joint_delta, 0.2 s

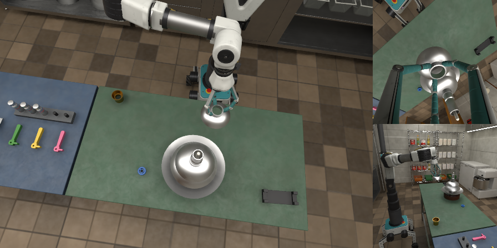R joints 107 46 -96 125 91 -82 62, 536 -114 296, 20 6 -98, 94 29 21, 39, tips 0 -17 198, 24 14 199, -28 16 199. Torso joints 375. Base. Camera 913 -262 1105, -35 3 -93, -3 100 5

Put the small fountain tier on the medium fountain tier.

R539479522391558464413485t500517494i469488490m532487490 B500500500
